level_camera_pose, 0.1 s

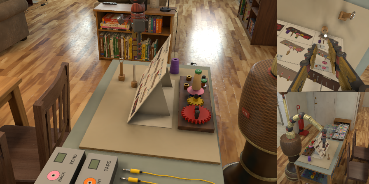R 2 542 1216, 1 100 0, -18 0 98, 29. Base. Camera 751, 0 53 85, 100 0 0
R500635554501600500482500598029 B500500500

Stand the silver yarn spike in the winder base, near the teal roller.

R495643555500600500481500598029
